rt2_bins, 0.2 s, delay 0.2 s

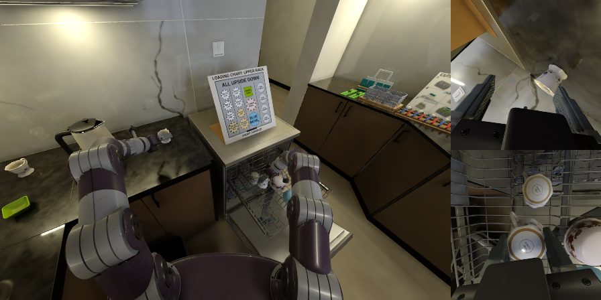R 596 -245 688, 12 34 -93, 64 -75 -19, 54. L 651 336 956, 84 -28 -46, 0 85 -52, 94. Base. Head 0 43. Camera 27 0 1464, 73 0 -68, 0 -100 0

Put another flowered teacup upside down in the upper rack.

0 128 128 117 128 128 128 136 140 144 126 171 122 121 0 128 128 128 128 128
